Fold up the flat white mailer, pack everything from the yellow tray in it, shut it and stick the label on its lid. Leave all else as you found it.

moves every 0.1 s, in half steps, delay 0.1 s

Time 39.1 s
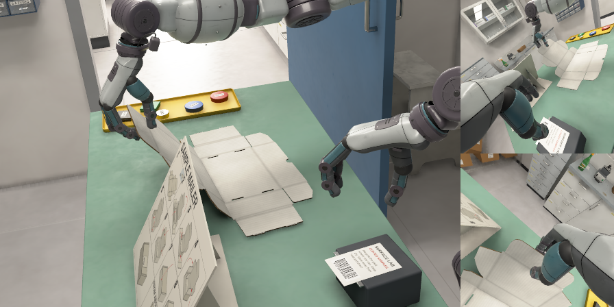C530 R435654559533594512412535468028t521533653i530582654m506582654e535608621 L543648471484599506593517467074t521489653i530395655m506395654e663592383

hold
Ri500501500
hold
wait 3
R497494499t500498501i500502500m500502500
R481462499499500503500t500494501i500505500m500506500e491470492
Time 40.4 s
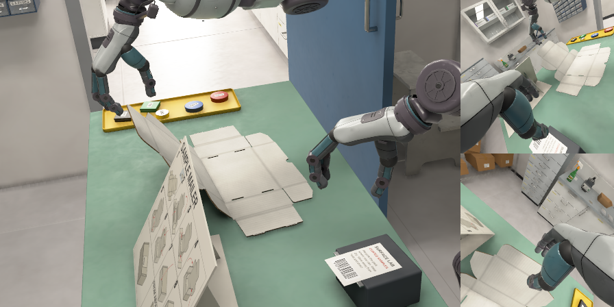C530 R434635567521598508408522468066t521515654i530601655m506602655e537603635 L535647484483598506593518469074t521489653i530395655m506395654e648601387

R571488577490500524500 L446494600500494504500e387554548
R583508566491500521500 L448494594500494504500e390548553
R588520558491500521500 L448496591500494504500e392546561
R586522559491500521500 L447494592500496504500
R586528562491500521500e598518619 L446496595500496504500
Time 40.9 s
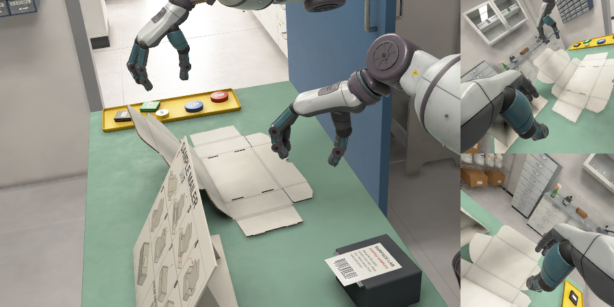C530 R454636585498600500405498468068t521514654i530602655m506603655e558615670 L521646509480598506594521474074t521489653i530395655m506395654e618615402

R587530561490500519500e603506616 L446496595500494504500
R588530558491500521500 L445498593498494505500
R588536554491500521500 L444502592498494505500
R587544545491498521500 L438510586499494507500e426526584
R585552537491498521500 L432520580500492509500e438526581
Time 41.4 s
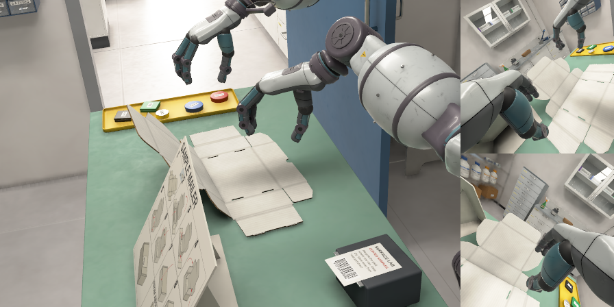C530 R476645599477597493408475469068t521514654i530602655m506603655e587614699 L505646534476597505595524479074t521489653i530395655m506395654e595623424

R584560531490500519500e596454572 L430530574501490511500e448530582
R582562527492500518500e579432563 L429538570501490511500e456534580
R578560525492498518500e564428551 L430538563501492511500e463532576
R575558522492498518500e556444537 L434538558501492511500e470530572
R570560518494500517500 L434538554501492511500e473526570
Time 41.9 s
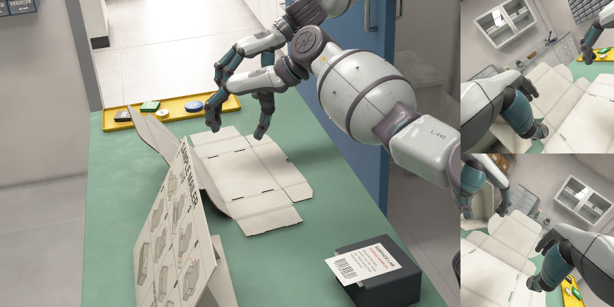C530 R497660606459590486415456471068t521514654i530602655m506603655e607599714 L486655553469595504594532487074t521489653i530395655m506395654e583631446

R563566510492500518500 L434540549501492511500e477524568
R557574500491500521500 L430550535500494509500e483522560
R551584489492500523500 L426564512499496507500e491520544
R539572483495500519500 L440558495e497514527
R519540489496500509500 L470534492
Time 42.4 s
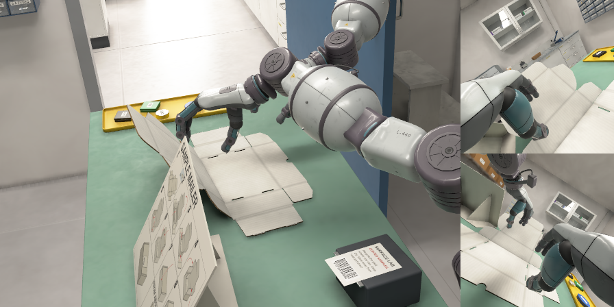C530 R511679605443580480425440474068t521514654i530602655m506603655e617608715 L467669560464593503593536492074t521489653i530395655m506395654e578635460

L492506493
R500500500
hold
hold
hold
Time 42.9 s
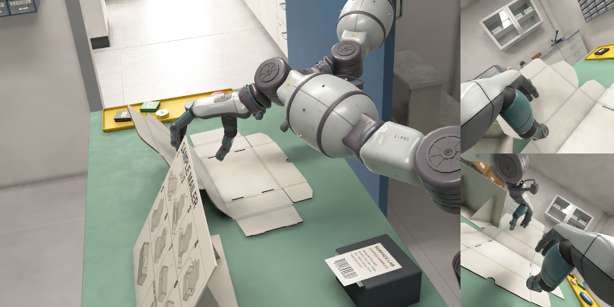C530 R512680605442579480425439475068t521514654i530602655m506603655e618610714 L466669559463593503592537492074t521489653i530395655m506395654e578636460

R498500501 L497500499
R498500501 L497498499
L498498501
hold
hold
L484510493500502500500
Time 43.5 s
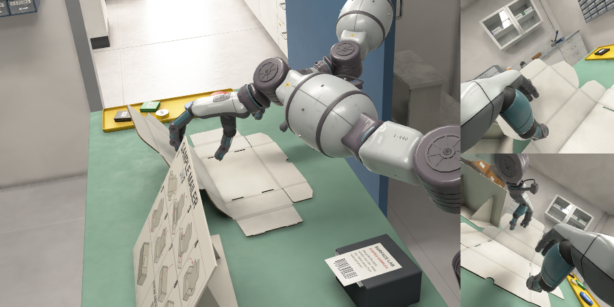C530 R511680605442579480425439475068t521514654i530602655m506603655e618610714 L466669559463593503592537492074t521489653i530395655m506395654e578636461

R499502498 L472518486500504500500
R500520496500502500500 L466524485
R502538492 L468526488
R503548489500502500500 L469526490
R503544489501504502500 L473522492501502502500e495496507
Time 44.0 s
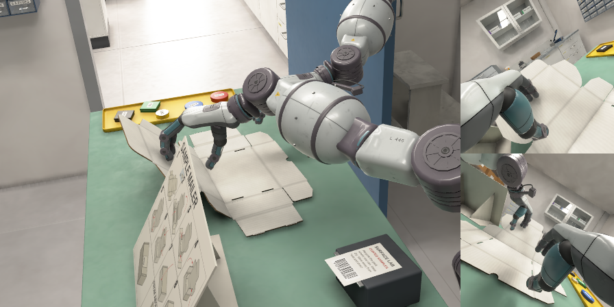C530 R512685604442579480425439475068t521514654i530602655m506603655e619617712 L459675556463593503592537490074t521489653i530395655m506395654e577636463

R503526494 L484514495
R498510497 L494504497
R483500494
R466500489
R455500486e475518484 L500502500
